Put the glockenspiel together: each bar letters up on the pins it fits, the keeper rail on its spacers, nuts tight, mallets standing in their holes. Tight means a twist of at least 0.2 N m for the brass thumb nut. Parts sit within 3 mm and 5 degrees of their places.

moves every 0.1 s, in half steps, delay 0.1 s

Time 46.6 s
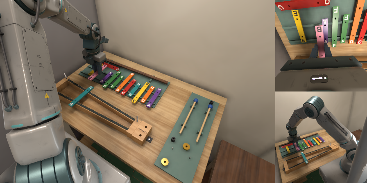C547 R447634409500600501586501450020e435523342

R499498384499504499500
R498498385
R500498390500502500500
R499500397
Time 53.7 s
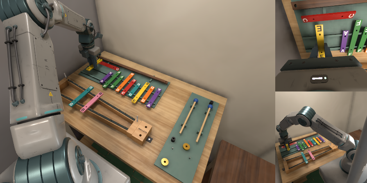C547 R437637429500600501587500450020e431537354

R541482392
R542492387497502500500
R543500386
R543500386499502499500e517448440
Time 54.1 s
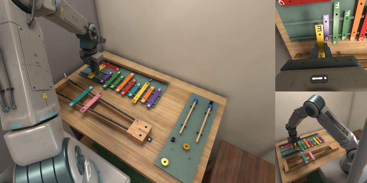C547 R445634407500600500586500450020e434521341

R542498384500502500500e518452438
R541498386500504500500
R542500387
R542500387
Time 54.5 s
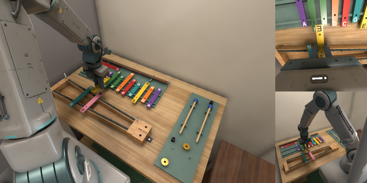C547 R455634382500600501585501448020e439510327

R541498389499502499500
R540498393
R533502409
R526504429
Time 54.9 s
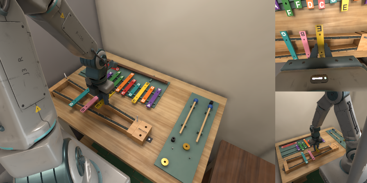C547 R464634359500600501585500447020e446503314

R517510457
R510514477
R504512490
R501506499
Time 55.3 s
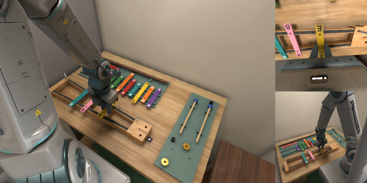C547 R467636351500600500585500447020e449501311

R500504500
hold
R500502500
hold
